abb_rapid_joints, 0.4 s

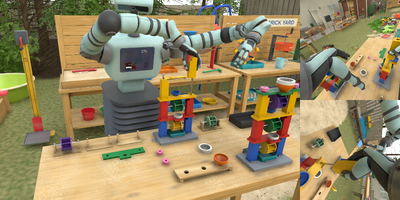R joints 126 25 -77 107 92 -72 50, 384 177 346, 47 -8 -88, 13 99 -2, 28, tips 14 18 104, 19 58 105, 4 59 106. L joints 68 98 -42 93 162 -85 17, 476 334 381, -27 -42 -87, -84 54 0, 81, tips 13 10 103, 18 -89 104, 3 -90 105. Torso joints 198. Base. Camera 1275 -373 594, -87 34 -37, 36 93 1
T_ROB_R: MoveAbsJ [125.8,24.6,-77.3,106.6,91.6,-71.6,49.6], vmax, fine, tool0;
T_ROB_R: g_MoveTo 28.2;
T_ROB_R: Set_thumb [14.1,17.7,104.5];
T_ROB_R: Set_index [18.7,58.2,105.4];
T_ROB_R: Set_middle [3.5,58.7,105.6];
T_ROB_L: MoveAbsJ [68.0,97.6,-42.2,92.6,162.5,-85.3,16.6], vmax, fine, tool0;
T_ROB_L: g_MoveTo 80.6;
T_ROB_L: Set_thumb [12.8,10.3,103.3];
T_ROB_L: Set_index [17.8,-89.0,104.3];
T_ROB_L: Set_middle [3.4,-89.5,105.2];
Set_torso [198.4];
Set_base [0.0,0.0,0.0];

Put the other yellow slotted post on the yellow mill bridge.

T_ROB_R: MoveAbsJ [119.8,21.2,-83.1,109.5,79.3,-69.5,56.2], vmax, fine, tool0;
T_ROB_R: g_MoveTo 13.4;
T_ROB_R: Set_thumb [15.7,45.1,95.5];
T_ROB_R: Set_index [17.4,39.9,99.6];
T_ROB_R: Set_middle [3.9,49.3,102.4];
T_ROB_L: MoveAbsJ [67.8,97.5,-42.2,92.7,162.4,-85.0,16.4], vmax, fine, tool0;
Set_torso [199.8];
Set_base [0.2,-0.1,0.0];
